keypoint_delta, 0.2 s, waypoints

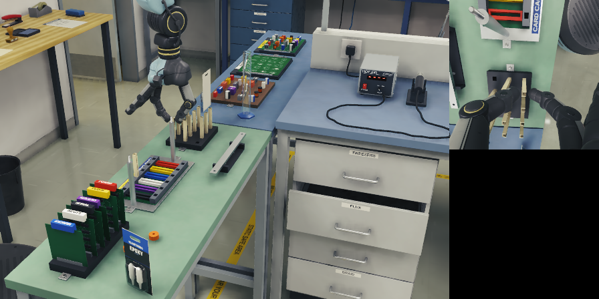R -151 632 1435, 1 100 0, -94 1 33, 14, tips 0 -19 176, 30 123 159, 0 18 178, -30 123 159. Camera 1470, 0 46 89, 100 0 0

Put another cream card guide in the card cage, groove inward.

R500504500491501503509501497t500504501i500502498m500494500r500503498
